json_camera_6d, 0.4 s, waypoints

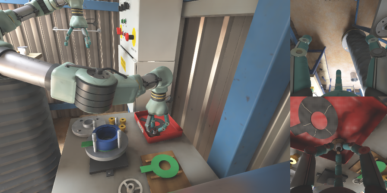R 44 142 683, -6 90 43, 27 43 -86, 29, tips 0 -23 146, 19 11 146, -20 11 146. L -378 -312 908, -5 90 43, 71 34 -62, 142, tips 0 82 147, 71 -41 147, -71 -41 147. Base. Camera 462, 5 -90 -43
{"right": {"position": [0.044, 0.142, 0.683], "rotation": [0.961, -0.070, 0.269, 0.272, 0.429, -0.861], "gripper": 0.029, "thumb": [0.000, -0.023, 0.146], "index": [0.019, 0.011, 0.146], "middle": [-0.020, 0.011, 0.146]}, "left": {"position": [-0.378, -0.312, 0.908], "rotation": [0.707, -0.273, 0.653, 0.705, 0.341, -0.622], "gripper": 0.142, "thumb": [0.000, 0.082, 0.147], "index": [0.071, -0.041, 0.147], "middle": [-0.071, -0.041, 0.147]}, "base": [0.000, 0.000, 0.000]}

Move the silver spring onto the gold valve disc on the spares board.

{"right": {"position": [0.044, 0.152, 0.687], "rotation": [0.961, -0.069, 0.269, 0.272, 0.430, -0.861], "gripper": 0.029, "thumb": [0.000, -0.022, 0.146], "index": [0.019, 0.011, 0.146], "middle": [-0.020, 0.012, 0.146]}, "left": {"position": [-0.378, -0.312, 0.908], "rotation": [0.707, -0.272, 0.653, 0.705, 0.340, -0.622], "gripper": 0.142, "thumb": [0.000, 0.082, 0.147], "index": [0.071, -0.041, 0.147], "middle": [-0.071, -0.041, 0.147]}, "base": [0.000, 0.000, 0.000]}
